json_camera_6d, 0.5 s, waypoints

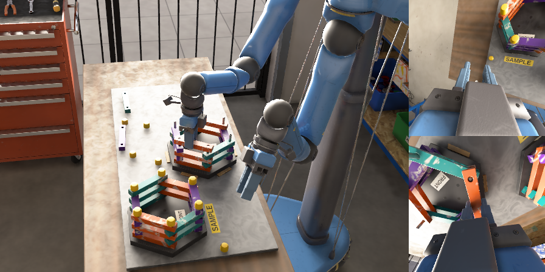R -45 20 1598, -4 78 62, -32 57 -75, 21. L 106 147 1281, -37 91 17, -21 -26 94, 32. Base. Camera 2020, 4 -78 -62
{"right": {"position": [-0.045, 0.020, 1.598], "rotation": [0.945, 0.234, -0.228, -0.324, 0.574, -0.752], "gripper": 0.021}, "left": {"position": [0.106, 0.147, 1.281], "rotation": [-0.906, -0.313, -0.286, -0.207, -0.262, 0.943], "gripper": 0.032}, "base": [0.000, 0.000, 0.000]}

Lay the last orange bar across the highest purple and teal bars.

{"right": {"position": [-0.045, 0.030, 1.605], "rotation": [0.945, 0.234, -0.229, -0.324, 0.574, -0.752], "gripper": 0.000}, "left": {"position": [0.106, 0.147, 1.281], "rotation": [-0.906, -0.313, -0.286, -0.207, -0.262, 0.943], "gripper": 0.032}, "base": [0.000, 0.000, 0.000]}
